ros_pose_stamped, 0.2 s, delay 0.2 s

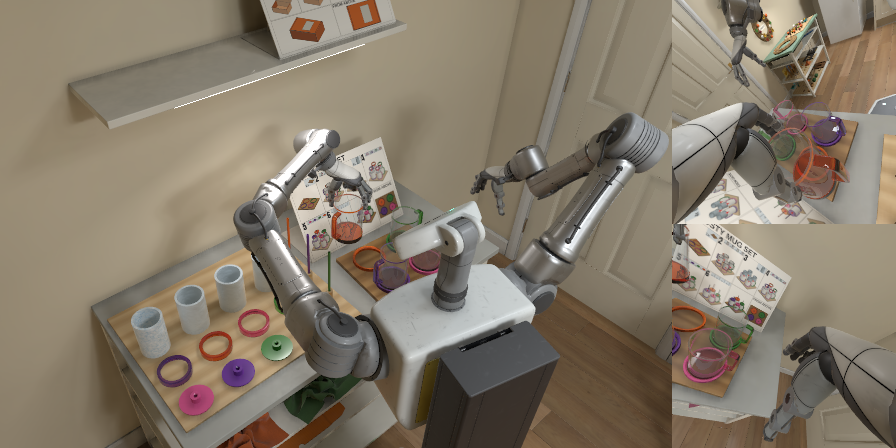R 489 -465 269, 0 0 -100, 100 0 0, 104, tips 9 -10 133, 25 112 135, 7 113 135, -11 113 131. L 658 -73 264, -1 -1 -100, 42 91 -2, 83, tips 11 -3 134, 26 -103 137, 7 -102 135, -11 -46 60. Base. Camera -547 536 1320, 69 -33 -64, -42 -91 1
right_pose: {position: {x: 0.4890, y: -0.4651, z: 0.2692}, orientation: {x: -0.707, y: -0.707, z: 0.000, w: 0.001}}
right_gripper: {position: 0.1037}
right_thumb: {thumb_x: 0.0088, thumb_y: -0.0099, thumb_z: 0.1331}
right_index: {index_x: 0.0249, index_y: 0.1122, index_z: 0.1349}
right_middle: {middle_x: 0.0065, middle_y: 0.1127, middle_z: 0.1353}
right_ring: {ring_x: -0.0114, ring_y: 0.1131, ring_z: 0.1313}
left_pose: {position: {x: 0.6578, y: -0.0734, z: 0.2636}, orientation: {x: -0.216, y: -0.976, z: 0.008, w: 0.004}}
left_gripper: {position: 0.0832}
left_thumb: {thumb_x: 0.0108, thumb_y: -0.0031, thumb_z: 0.1340}
left_index: {index_x: 0.0261, index_y: -0.1029, index_z: 0.1365}
left_middle: {middle_x: 0.0073, middle_y: -0.1021, middle_z: 0.1353}
left_ring: {ring_x: -0.0108, ring_y: -0.0463, ring_z: 0.0601}
base: {forward: 0.0000, left: 0.0000, turn_left: 0.000}

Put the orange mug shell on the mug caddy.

right_pose: {position: {x: 0.4889, y: -0.4651, z: 0.2691}, orientation: {x: -0.707, y: -0.707, z: 0.000, w: 0.001}}
left_pose: {position: {x: 0.6427, y: -0.1360, z: 0.2074}, orientation: {x: -0.343, y: -0.939, z: 0.005, w: 0.003}}
left_gripper: {position: 0.0683}
left_thumb: {thumb_x: 0.0078, thumb_y: -0.0291, thumb_z: 0.1320}
left_index: {index_x: 0.0246, index_y: -0.0944, index_z: 0.1377}
left_middle: {middle_x: 0.0071, middle_y: -0.0862, middle_z: 0.1343}
left_ring: {ring_x: -0.0107, ring_y: -0.0454, ring_z: 0.0607}
